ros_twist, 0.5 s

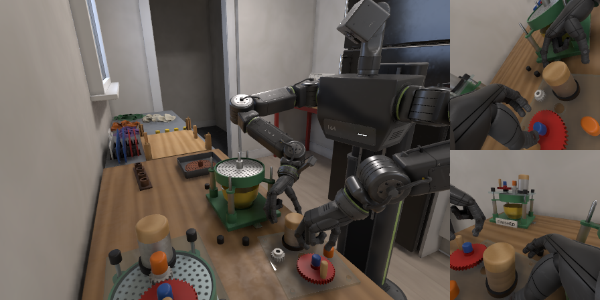R 481 78 64, 17 60 -78, 98 -17 8, 72, tips 13 -3 104, 20 82 105, 5 82 106, -9 34 55, -18 33 50. L 528 218 89, 0 0 -100, -67 74 0, 30, tips 12 -18 104, 20 -61 105, 5 -61 105, -8 -34 55, -18 -33 50. Base. Camera 917 503 480, -48 -81 -34, -85 52 -5

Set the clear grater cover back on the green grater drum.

right_twist: {linear: {x: 0.018, y: 0.061, z: -0.070}, angular: {x: 0.00, y: 0.00, z: 0.02}}
right_gripper: {position: 0.072}
right_thumb: {thumb_x: 0.000, thumb_y: 0.000, thumb_z: 0.000}
right_index: {index_x: 0.000, index_y: 0.000, index_z: 0.000}
right_middle: {middle_x: 0.000, middle_y: 0.000, middle_z: 0.000}
right_ring: {ring_x: 0.000, ring_y: 0.000, ring_z: 0.000}
right_little: {little_x: 0.000, little_y: 0.000, little_z: 0.000}
left_twist: {linear: {x: 0.001, y: 0.007, z: -0.056}, angular: {x: 0.00, y: 0.00, z: 0.02}}
left_gripper: {position: 0.027}
left_thumb: {thumb_x: -0.001, thumb_y: -0.005, thumb_z: 0.000}
left_index: {index_x: 0.000, index_y: 0.004, index_z: 0.000}
left_middle: {middle_x: 0.000, middle_y: 0.005, middle_z: 0.000}
left_ring: {ring_x: 0.000, ring_y: 0.000, ring_z: 0.000}
left_little: {little_x: 0.000, little_y: 0.000, little_z: 0.000}
cmd_vel: {linear: {x: 0.000, y: 0.000}, angular: {z: 0.000}}
